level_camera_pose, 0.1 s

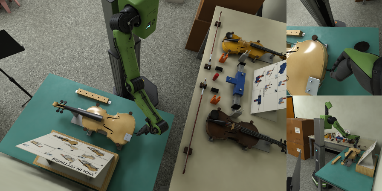R 9 1185 324, -72 60 -35, 25 69 68, 1, tips 16 36 124, 16 58 125, 7 45 63, -11 43 55. Base. Camera 1289, 3 89 45, 100 -3 0
R502796331428560465525569568001t500500500i500500500m500500500r500500500 B500500500

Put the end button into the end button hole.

R502797331427558466527572564000t501510497i501490497
